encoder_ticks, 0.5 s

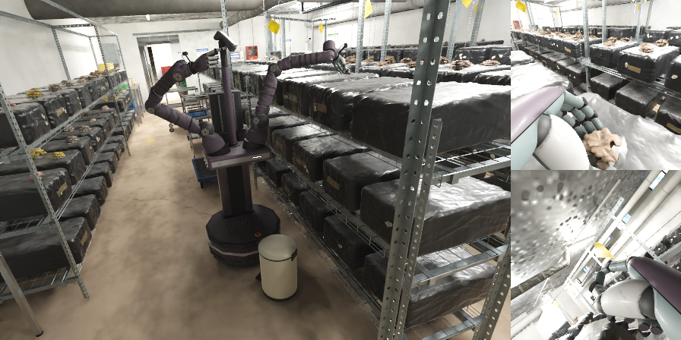R joints -79 -43 -24 113 2 21 47, 351 -84 1520, -12 99 6, 93 9 35, 0, tips 35 89 106, 29 117 140, 5 32 68, -8 30 61, -21 31 56. L joints 31 -7 -23 76 -63 69 114, 137 826 1352, 19 56 -81, 89 -45 -10, 53, tips 15 -6 140, 21 -73 141, 4 -74 140, -12 -74 136, -28 -72 121. Torso joints 501. Camera 1925 -391 1547, -89 24 -39, 30 95 -8
1154,1558,1774,3329,2075,2290,2588,0,35,89,106,29,117,140,5,32,68,-8,30,61,-21,31,56,2402,1964,1784,2915,1327,2834,3350,53,15,-6,140,21,-73,141,4,-74,140,-12,-74,136,-28,-72,121,501

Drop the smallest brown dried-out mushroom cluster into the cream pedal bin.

1154,1559,1774,3329,2075,2290,2588,0,35,90,105,29,118,140,6,31,68,-8,30,61,-22,30,56,2401,1964,1784,2916,1333,2833,3354,34,15,-18,139,20,-65,139,4,-68,139,-13,-69,137,-28,-69,121,501
